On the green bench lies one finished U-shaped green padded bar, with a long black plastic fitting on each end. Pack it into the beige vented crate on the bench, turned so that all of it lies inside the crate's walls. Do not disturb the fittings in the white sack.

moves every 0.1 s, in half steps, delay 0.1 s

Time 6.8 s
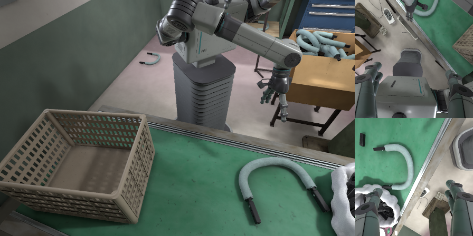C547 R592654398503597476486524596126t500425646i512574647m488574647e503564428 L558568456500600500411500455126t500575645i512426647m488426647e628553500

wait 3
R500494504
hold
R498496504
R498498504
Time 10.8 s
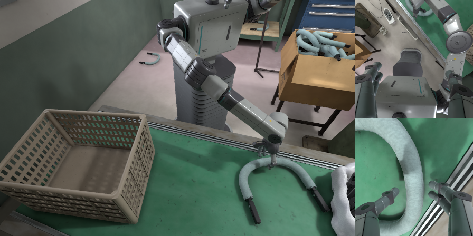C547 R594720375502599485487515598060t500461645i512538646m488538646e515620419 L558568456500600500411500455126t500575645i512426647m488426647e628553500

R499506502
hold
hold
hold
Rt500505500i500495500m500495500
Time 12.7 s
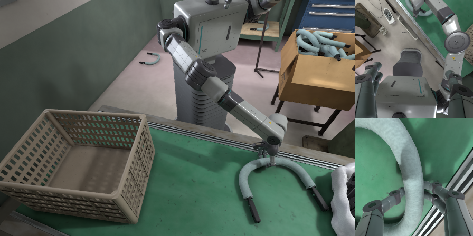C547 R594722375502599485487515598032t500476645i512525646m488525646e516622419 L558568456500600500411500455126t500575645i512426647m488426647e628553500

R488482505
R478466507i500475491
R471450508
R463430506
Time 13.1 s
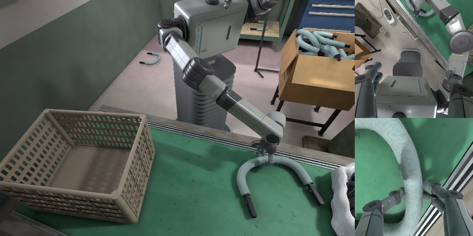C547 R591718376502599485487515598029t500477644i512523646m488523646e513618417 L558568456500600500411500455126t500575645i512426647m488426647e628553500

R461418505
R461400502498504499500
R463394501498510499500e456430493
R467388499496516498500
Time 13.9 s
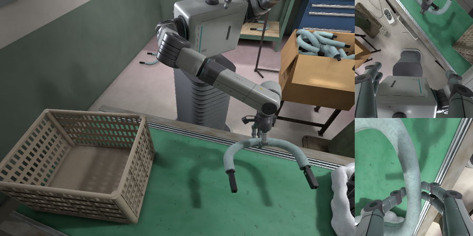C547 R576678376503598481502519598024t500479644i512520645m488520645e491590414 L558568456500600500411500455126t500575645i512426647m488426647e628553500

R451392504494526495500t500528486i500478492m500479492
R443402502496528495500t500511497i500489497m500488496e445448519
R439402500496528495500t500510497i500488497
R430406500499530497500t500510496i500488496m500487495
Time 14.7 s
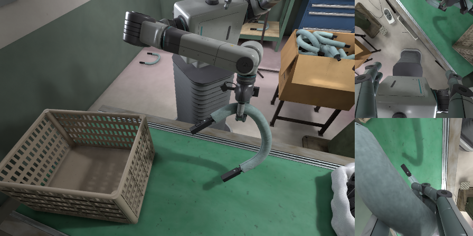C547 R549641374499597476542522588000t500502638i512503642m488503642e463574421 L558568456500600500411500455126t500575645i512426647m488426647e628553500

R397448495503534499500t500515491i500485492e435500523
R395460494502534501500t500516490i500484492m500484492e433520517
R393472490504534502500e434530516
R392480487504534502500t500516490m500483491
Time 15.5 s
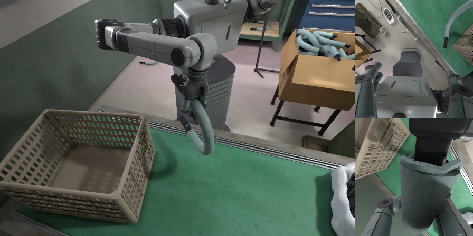C547 R504631369490598483579518559000t500503639i512502643m488502643e434581431 L558568456500600500411500455126t500575645i512426647m488426647e628553501

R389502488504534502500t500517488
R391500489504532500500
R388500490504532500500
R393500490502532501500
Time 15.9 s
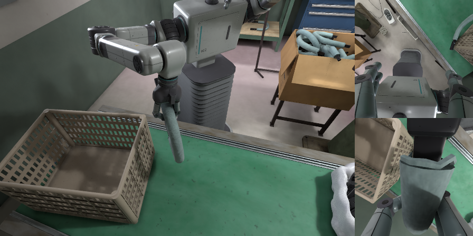C547 R480632366486598489591517539000t500503639i512502643m488502643e423589437 L558568456500600500411500455126t500575645i512426647m488426647e629553501

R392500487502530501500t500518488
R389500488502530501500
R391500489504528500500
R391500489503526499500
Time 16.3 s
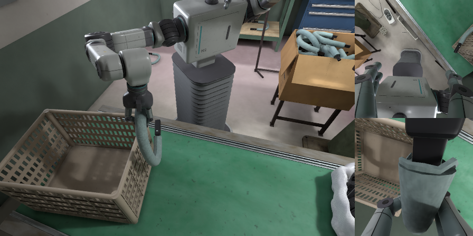C547 R457633363485599495597516518000t500503639i512502643m488502643e416596442 L558568456500600500411500455126t500575645i512426647m488426647e629553501

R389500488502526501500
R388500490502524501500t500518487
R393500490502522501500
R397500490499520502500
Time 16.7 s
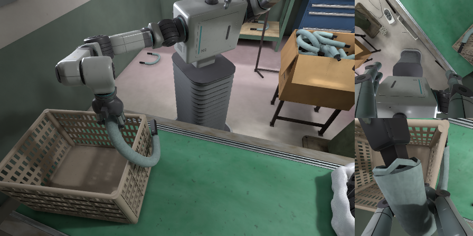C547 R433635360485599500599515501000t500503639i512502643m488502644e412601446 L558568456500600500411500455126t500575645i512426647m488426647e629553501

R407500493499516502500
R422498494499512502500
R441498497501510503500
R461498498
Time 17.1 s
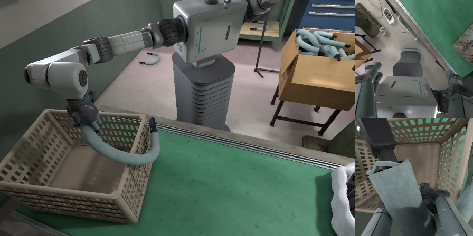C547 R415635358485599501598515490000t500503639i512502643m488502644e411603447 L558568456500600500411500455126t500575645i512426647m488426647e629553501

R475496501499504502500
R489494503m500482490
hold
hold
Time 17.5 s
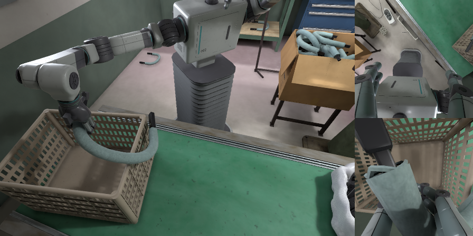C547 R410636358484599502598516488000t500503639i512502643m488502644e411603447 L558568456500600500411500455126t500575645i512426647m488426647e629553501

R501496503
hold
R508490502
R515484501499500497500
R529474501
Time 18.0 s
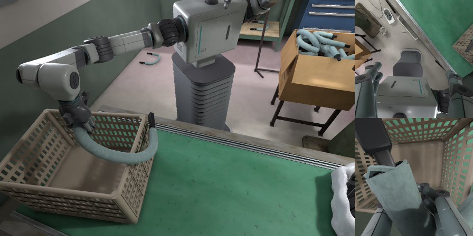C547 R411635357484599502598516488000t500503639i512502643m488502644e411603447 L558568456500600500411500455126t500575645i512426647m488426647e629553501

R541466499497502496500
R554458496496500494500
R561456495496500491500
R566456493494500490500t500517488
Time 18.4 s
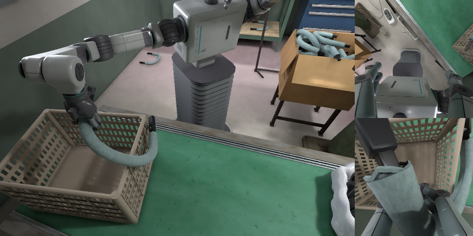C547 R420629356488599500599512488000t500503639i512502643m488502644e412600445 L558568456500600500411500455126t500575645i512426647m488426647e629553501

R568460494494500490500
R567462496494500490500
R568460494492500489500
R568460494492500489500e516474490
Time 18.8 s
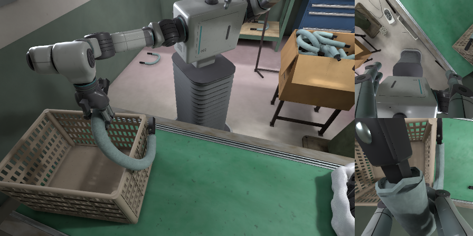C547 R434621354494600496599505487000t500503639i512502643m488502644e415597442 L558568456500600500411500455126t500575645i512426647m488426647e629553501

R568460494492500489500
R565456495492500489500
R561456495493498487500
R560450497493498487500
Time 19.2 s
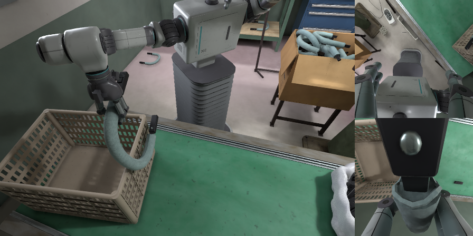C547 R448614352502600490599497488000t500503639i512502643m488502644e418592440 L558568456500600500411500455126t500575645i512426647m488426647e629553501

R558446496492498489500
R552440495492498489500
R545434496492500489500
R536430500493500492500
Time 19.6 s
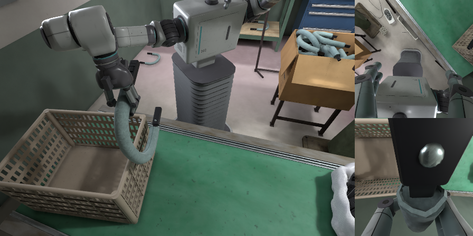C547 R460603350510598486599489489000t500503639i512502643m488502644e422587438 L558568456500600500411500455126t500575645i512426647m488426647e629553501

R529428501494498495500
R517432502496498495500
R510438503496500495500
R504450505497500496500
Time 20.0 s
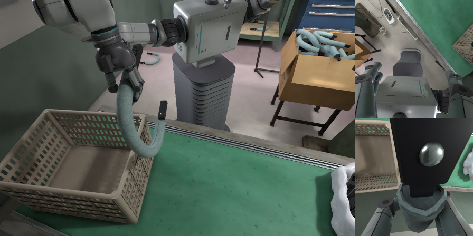C547 R465589349514597482598484491000t500503639i512502643m488502644e427582436 L558568456500600500411500455126t500575645i512426647m488426647e629553501

R503460504
R500472504
R500480504
R500488504
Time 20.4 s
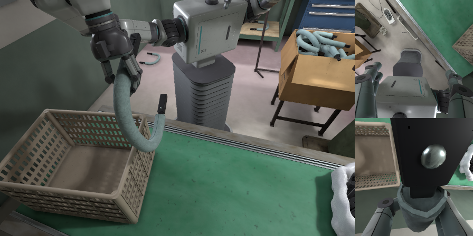C547 R465583349515597482598483491000t500503639i512502643m488502644e431578435 L558568456500600500411500455126t500575645i512426647m488426647e628553501

R500492504498500499500
hold
hold
R503494504
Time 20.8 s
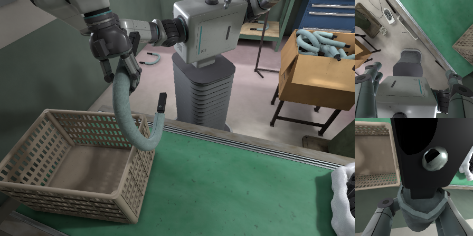C547 R465582349515597481598483491000t500503639i512502643m488502644e431578435 L558568456500600500411500455126t500575645i512426647m488426647e629553501

hold
R498494504499500502500
R491494504
R479494503496500503500
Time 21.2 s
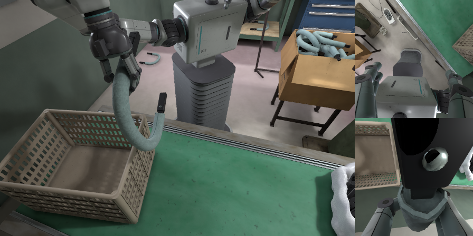C547 R464582349515597481598483491000t500503639i512502643m488502644e431577435 L558568456500600500411500455126t500575645i512426647m488426647e629553501

R466492501495502506500
R453492500493502510500
R445492499493502510500e489496512
R438492498492502512500
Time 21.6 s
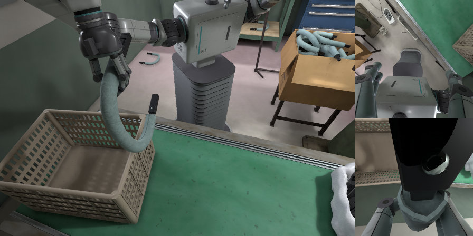C547 R456582348510597477599488490000t500503639i512502643m488502644e429578436 L558568456500600500411500455126t500575645i512426647m488426647e628553501

R438492498492502512500
R440496499492502512500
R445496499495504511500
R453498500495504511500
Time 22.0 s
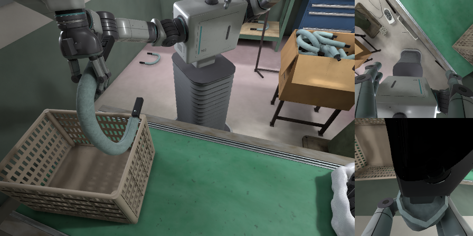C547 R443582347502596472599495489000t500503639i512502643m488502644e426578439 L558568456500600500411500455126t500575645i512426647m488426647e629553501

R462496501495502509500
R472496502
R483496503498500504500
R492496503
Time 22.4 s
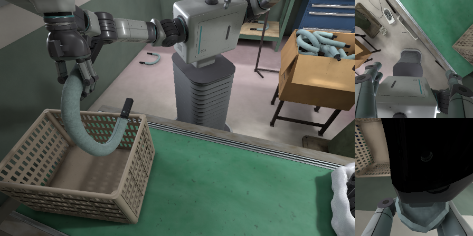C547 R435582346497595470599499488000t500503639i512502643m488502644e424579440 L558568456500600500411500455126t500575645i512426647m488426647e629553501

hold
hold
hold
hold
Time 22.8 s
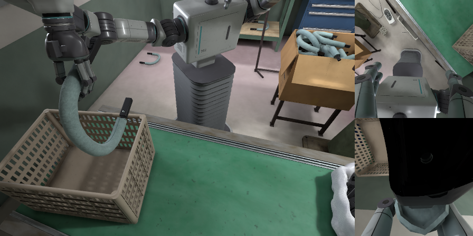C547 R434582346496595470599500488000t500503639i512502643m488502644e424579440 L558568456500600500411500455126t500575645i512426647m488426647e629553501

R502494505
R504494506
hold
hold
hold
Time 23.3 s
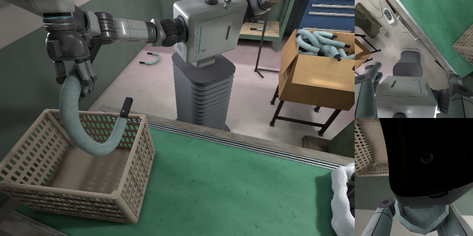C547 R435582346496595470599500488000t500503639i512502643m488502644e424579441 L558568456500600500411500455126t500575645i512426647m488426647e629553501

R502500505
R501506503
R498520499
R498532495
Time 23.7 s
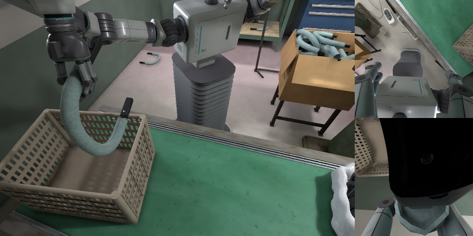C547 R435583346496595470599500488000t500503639i512502643m488502644e423580441 L558568456500600500411500455126t500575645i512426647m488426647e629553501

R496548487
R496556482
R494568486
R495574493
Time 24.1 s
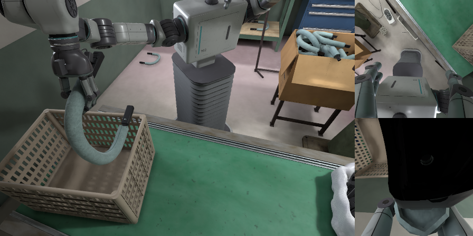C547 R434594342496595470599500488000t500503639i512502643m488502644e421585440 L558568456500600500411500455126t500575645i512426647m488426647e629553501

R497578501
R500580504
R500580504
R501580503
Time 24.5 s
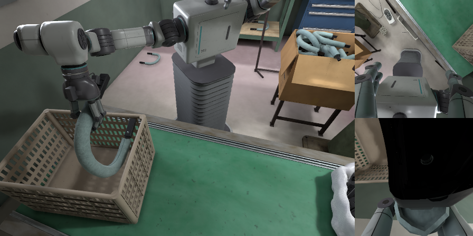C547 R433611341496595470599500488000t500503639i512502643m488502644e416594442 L558568456500600500411500455126t500575645i512426647m488426647e629553501

R503578504
R502578505
R500578504
R500578504
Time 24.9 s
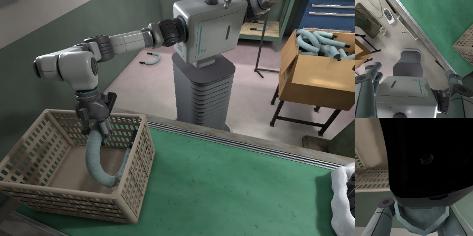C547 R433629341496595470599500488000t500503639i512502643m488502644e412602446 L558568456500600500411500455126t500575645i512426647m488426647e629553501

R502576505
R503572504
R503562504
R500556504
